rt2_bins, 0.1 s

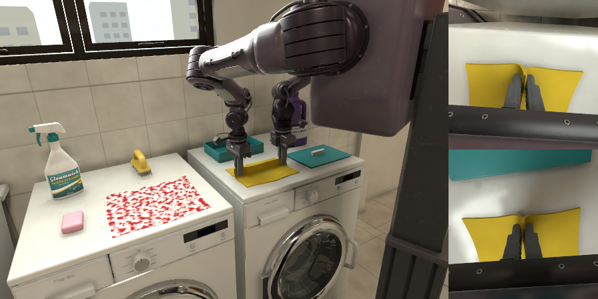R 408 -237 875, 0 0 -100, -93 37 0, 5. L 480 -49 877, 0 0 -100, 93 -37 0, 7. Base. Camera -154 675 1335, 65 -67 -35, -73 -68 -5

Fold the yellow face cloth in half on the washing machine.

0 129 128 140 127 126 128 245 129 127 139 128 124 128 238 128 128 128
